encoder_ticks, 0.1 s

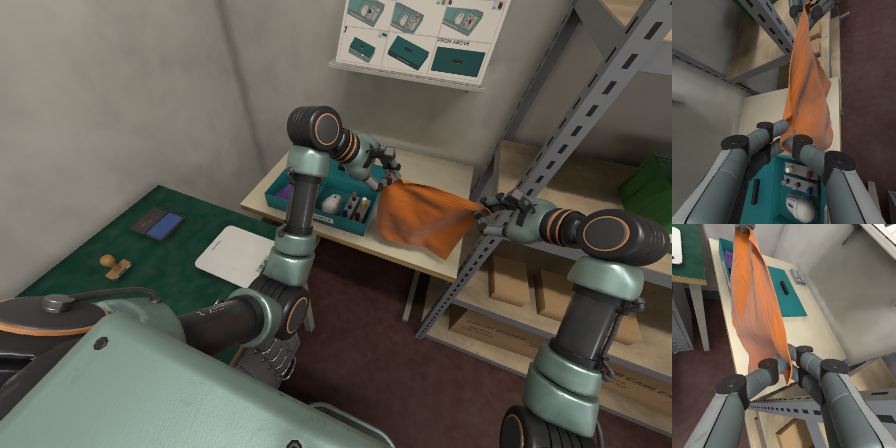R joints 23 2 113 35 -91 24, 603 -117 1064, 58 55 -60, 81 -32 49, 0, tips 0 -3 145, 12 4 148, -12 5 147. L joints 32 -6 111 26 -103 8, 607 89 1100, 53 -52 -67, -80 -4 -60, 0, tips 0 6 146, 12 -2 147, -12 -4 147. Torso joints 733. Base. Head 22 50. Camera 126 29 1490, 59 24 -77, 37 -93 0
2310,2070,3334,2449,1013,2325,0,0,-3,145,12,4,148,-12,5,147,2409,1976,3306,2344,877,2138,0,0,6,146,12,-2,147,-12,-4,147,733,0,0,2048,2298,2616

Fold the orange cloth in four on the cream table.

2305,2072,3397,2446,956,2282,0,0,14,137,12,-11,140,-12,-8,141,2354,1982,3356,2352,873,2045,0,0,-12,136,12,13,140,-12,10,140,733,0,0,2048,2298,2616
